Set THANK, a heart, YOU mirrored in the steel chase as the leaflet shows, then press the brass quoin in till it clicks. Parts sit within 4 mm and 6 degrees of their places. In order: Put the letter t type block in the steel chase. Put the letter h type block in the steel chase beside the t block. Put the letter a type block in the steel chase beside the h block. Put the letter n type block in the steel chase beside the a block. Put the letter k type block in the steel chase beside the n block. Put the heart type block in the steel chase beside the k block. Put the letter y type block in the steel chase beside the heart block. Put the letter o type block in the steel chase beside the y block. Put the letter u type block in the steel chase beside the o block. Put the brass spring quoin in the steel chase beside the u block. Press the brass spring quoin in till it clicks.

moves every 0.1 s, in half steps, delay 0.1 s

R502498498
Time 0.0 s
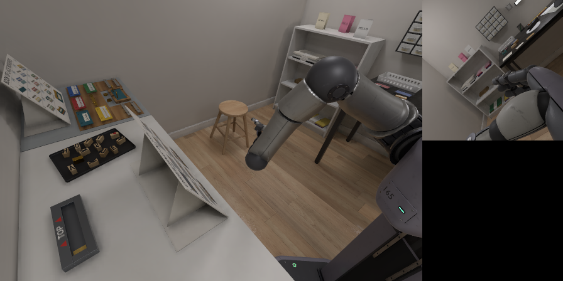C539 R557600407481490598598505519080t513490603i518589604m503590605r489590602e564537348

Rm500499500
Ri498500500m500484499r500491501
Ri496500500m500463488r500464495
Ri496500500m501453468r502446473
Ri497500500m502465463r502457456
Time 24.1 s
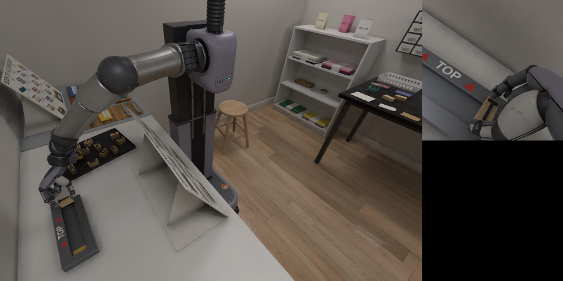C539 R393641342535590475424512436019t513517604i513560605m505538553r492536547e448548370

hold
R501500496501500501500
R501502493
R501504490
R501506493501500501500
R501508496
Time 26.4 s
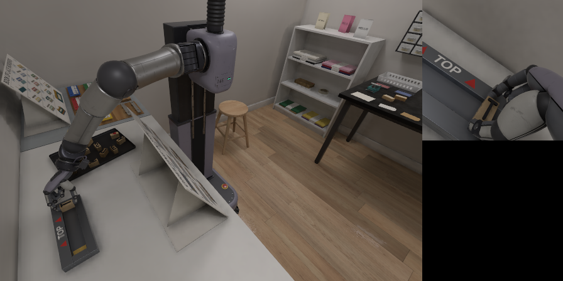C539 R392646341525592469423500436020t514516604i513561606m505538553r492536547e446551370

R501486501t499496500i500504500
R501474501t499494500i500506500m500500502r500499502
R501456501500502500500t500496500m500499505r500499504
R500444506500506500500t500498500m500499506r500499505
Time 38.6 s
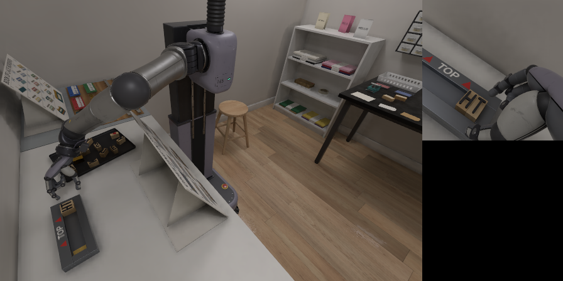C539 R393637350531589468428501431029t513511604i513568605m505536561r492534555e455557366

R496496653504470501500m500500501
R502496656503474500500
R506498657501478499500
R510498658500480497500
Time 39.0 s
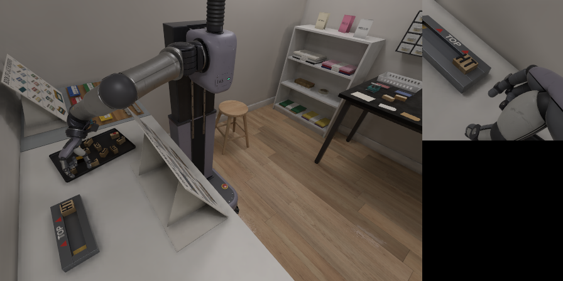C539 R393636373535590475439502421029t513511604i513568605m505536562r492534555e445559371

R512498657497482497500
R514498657497484497500
R517498657497486497500
R519500658497488497500
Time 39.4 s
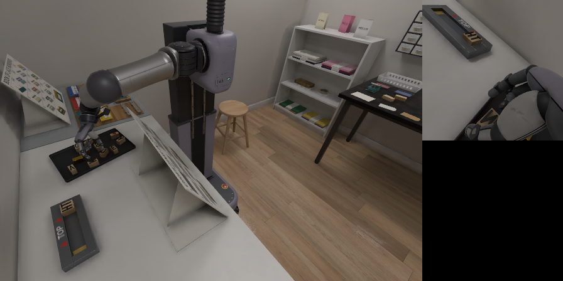C539 R394637397538590477447501415029t513511604i513568605m505536562r492534555e432561380

R520502654497488497500
R519508644499490499500
R518512627499490499500
R515514602499492499500
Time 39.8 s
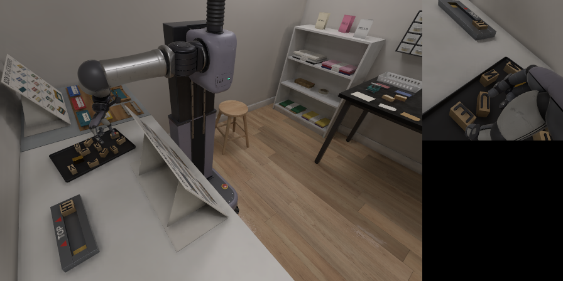C539 R397637420541589478452500412029t513511604i513568605m505536562r492534555e419560395

R514512575
R509508545
R506504523500498500500
hold
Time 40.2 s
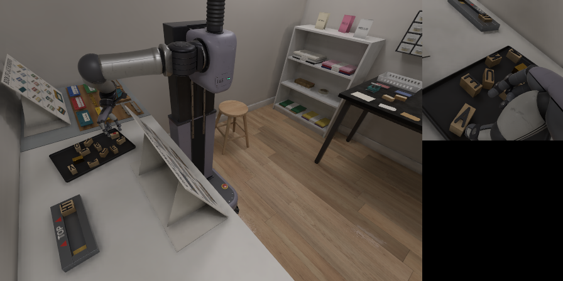C539 R398639431542588478454500411029t513511604i513568605m505536562r492534555e413559408

hold
R503498500
hold
R506500500
R515512493
R525526488
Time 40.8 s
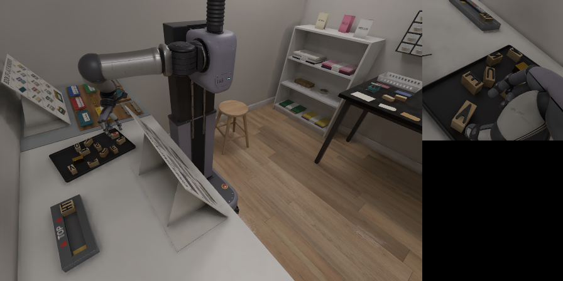C539 R399639432542588479455500411029t513511604i513568605m505536562r492534555e412559409

R530536487
R525540488
R517534494
R510526496t500504500i500496500
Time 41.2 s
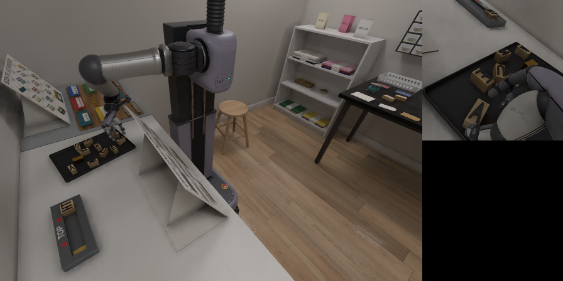C539 R402645430542588478455500411029t513511604i513568605m505536562r492534555e412561409

R504516499t500512500i500488500
R504510499t500504500i500496500
R503504500i500498500
Rt499502500i500495499
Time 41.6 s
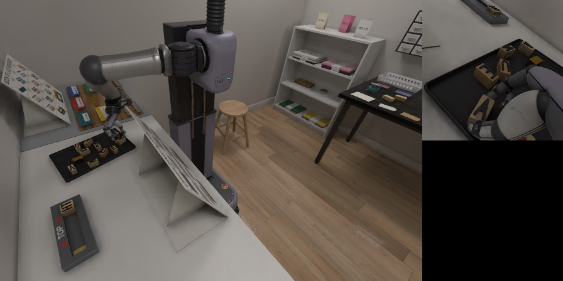C539 R403648430542588479455500411021t513516605i513563606m505536562r492534555e412561410

Rt500508499i501490498m500500498r500500498
Rt500513498i501486497m500500497
Rt501513497r500500497
Rt501514497i501487497m500500497
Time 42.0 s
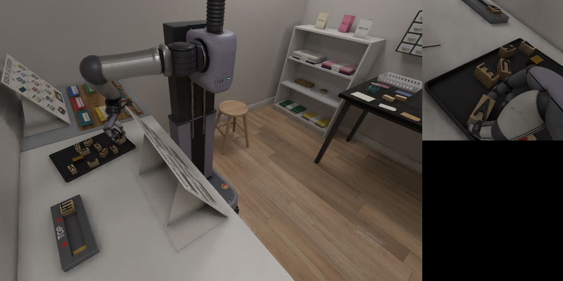C539 R403648430542588479455500411019t513516605i513560605m505536560r492534554e412561410

R503496500m500500497r500500498
R503484500r500500498
R501468499m500500497r500500498
R501450493
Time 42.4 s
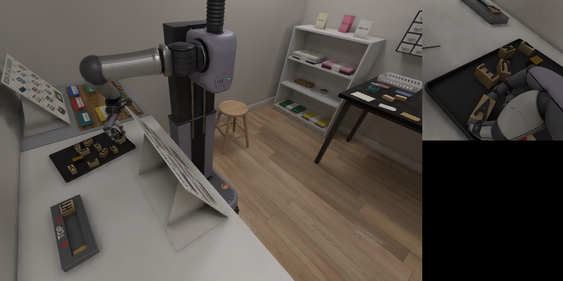C539 R403647430542588479455500411019t513517604i512560605m505536557r492534551e412561410

R500438483m500500497r500500498
R494440458501504501500
R486450428503506500500
R479468393503510500500m500501499r500501499
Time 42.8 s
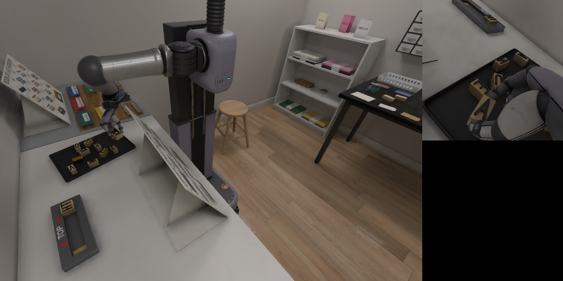C539 R402639427541589479454500411019t513517604i512560605m505537554r492534549e414560404

R475482369503512500500
R474492355504514499500
R476496348506514500500r500501499
R477498343506516500500
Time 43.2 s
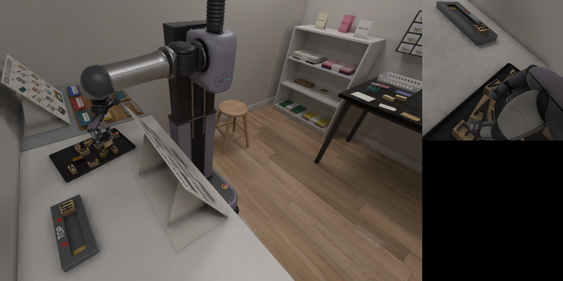C539 R398636408541589479449503414019t513517604i512560605m505537553r492535548e424561388

R481498342504516501500
R484498342500520503500
R490498342497522503500
R495498342496526504500
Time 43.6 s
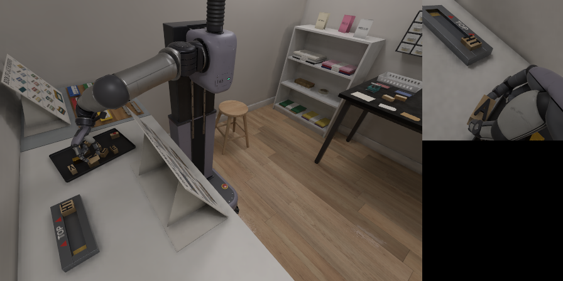C539 R394636384539589478442505419019t513517604i512560605m505537553r492535547e438562375

R501498342497526503500
R508496343499528501500
R514498343501528496500
R518502350504526493500
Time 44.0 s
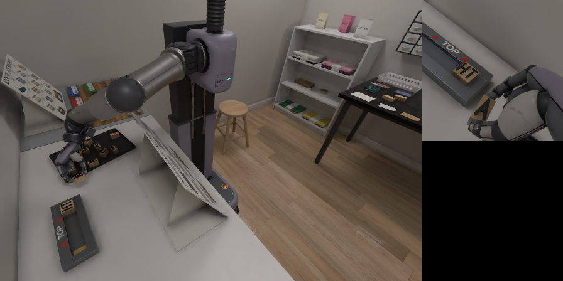C539 R394636360535590472431504427019t513517604i512560605m505537553r492535547e450560368

R521508361507522487500
R520510385507518487500
R519510412504514490500
R512514445503510494500
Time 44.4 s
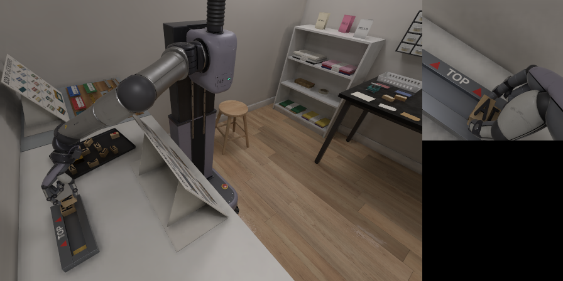C539 R396637339537588471424511436019t513517604i512560605m505537553r492535547e458558365

R508518472
R504516490
R501510499
hold
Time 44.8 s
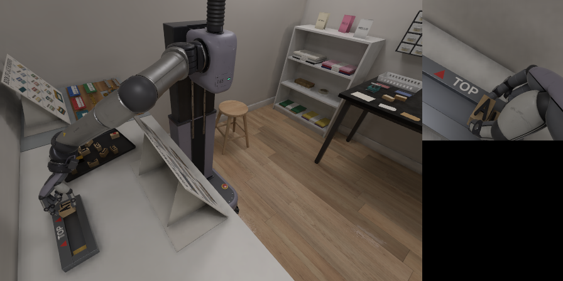C539 R398640334538588471422513439019t513517604i512560605m505537553r492535547e459558365

hold
Rt499513497r499501499
hold
hold
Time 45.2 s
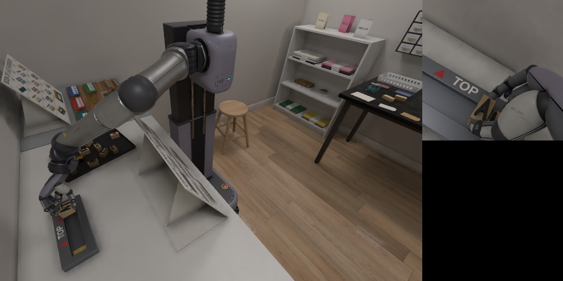C539 R397640334538588471422513439019t512517604i512560605m505537553r491536547e459558365

hold
hold
hold
Rt502513497
hold
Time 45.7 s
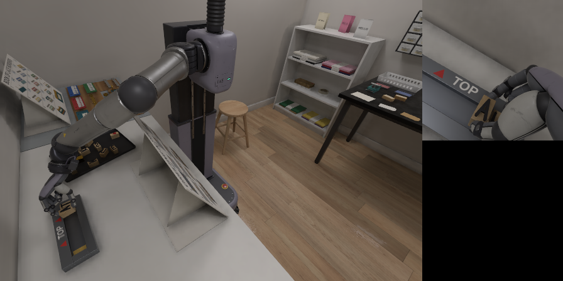C539 R397640334538588471422513439019t511517604i512560605m505537553r491536546e459558365

hold
R501502501499502499500
R500506503497504497500
R500510503497506497500
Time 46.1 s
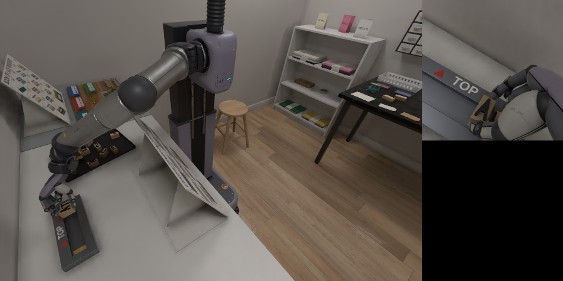C539 R397641334538588470422513439019t512517604i512560605m505537553r491536546e459558365

R500512503
R499512501
R500514500499502501500
R500514500496500504500
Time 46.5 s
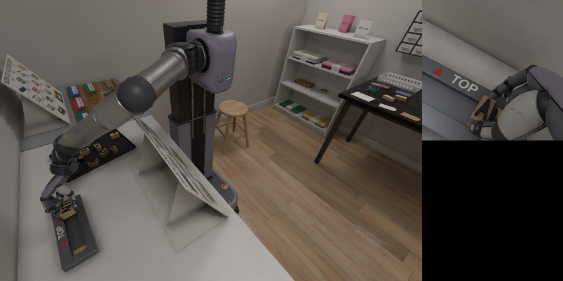C539 R397643334538587469421513441019t512517604i512560605m505537553r491536546e458559365

R501512504492500511500
R503512508489500514500
R504510510487500516500
R503508508490500513500
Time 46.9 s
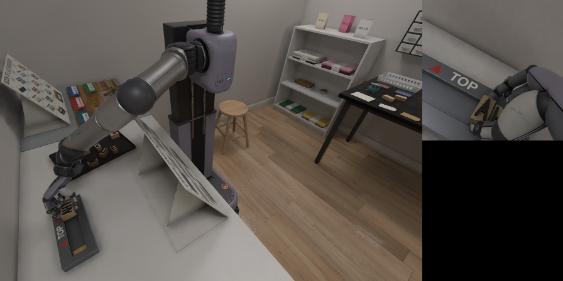C539 R397645335534587465420507440019t512517604i512560605m505537553r491536546e458560365

R501504507
R500502506
hold
hold
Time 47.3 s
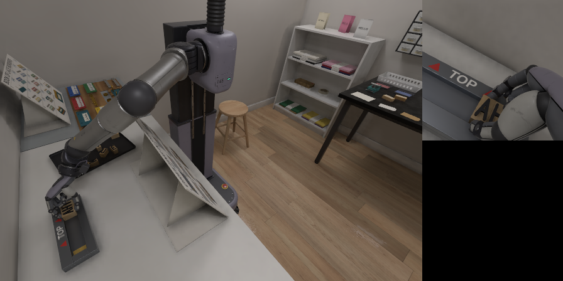C539 R397646335530588462420501440019t512517604i512560605m505537553r491536546e458561365

hold
Rt501510498i501490498
R501502501t500503500i500497500
R501500501t500499500i500501500
R501496501t500498500i500502500
R501486501t500497500i500503500
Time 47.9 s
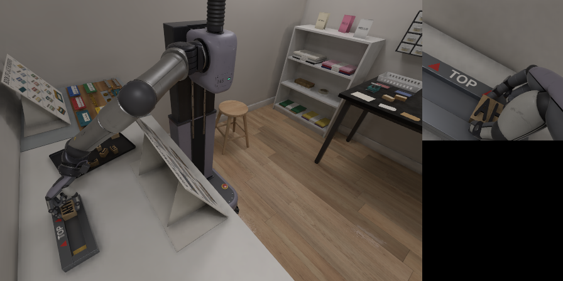C539 R397646335530588462420501440021t512516604i512561605m505537553r491536546e458561365

R501472501t500496500i500504500
R500456506t500496500i500505500m500499504r500499504
R497442514501498499500m500500505r501497505
R492438537507496496500m500500505r501498506
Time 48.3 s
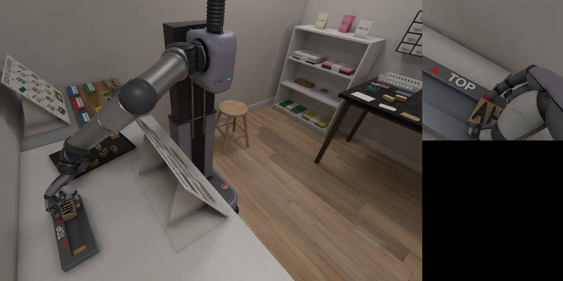C539 R397643335530588462420501440027t512512604i513565605m505537554r491536547e459560365

R485440561511492494500m500500505r500499505e496484499
R477446589515488493500t501500500m500500504
R473454613515486493500r500500502
R472466629511488491500m500500502
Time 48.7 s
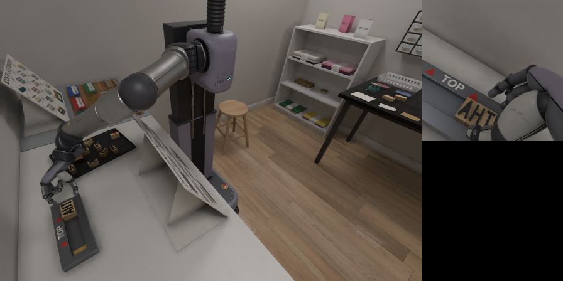C539 R395634343533588467422506438029t512511604i512567605m505537561r491534554e460556365

R470476639504490490500r500500501
R472490643497494492500
R475502646491496494500
R479518644490500502500
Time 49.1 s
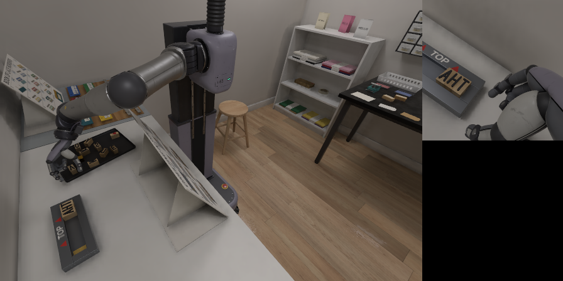C539 R391630363539588473426512434029t513511604i512567605m505537562r491534555e451557368

R482530642490502507500
R486538629490504513500
R489540615492504514500
R491536589493504513500
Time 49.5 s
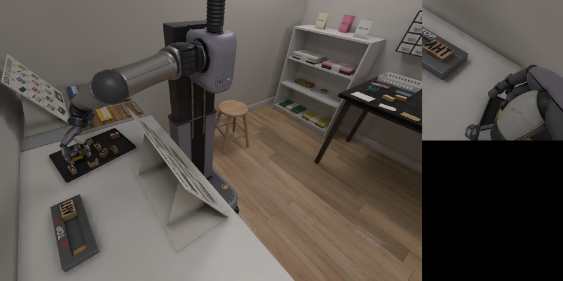C539 R387634384537587468426507434029t513511604i512567605m505537563r491534555e437559376

R495528565
R499518538
R500508520500502503500
hold
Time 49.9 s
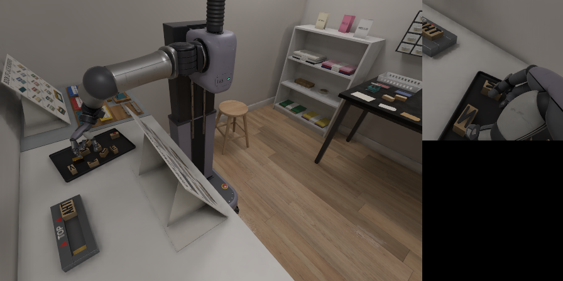C539 R386639396532588464424501435029t513511604i512567605m505537563r491534555e428560383

hold
hold
R511514489
R520528477
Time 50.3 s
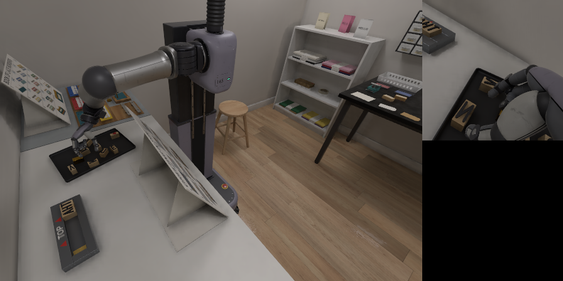C539 R385639397531588464424500435029t513511604i512567605m505537563r491534555e428560384

R522538474
R520540477
R513534487
R507526493t500505500i500496500
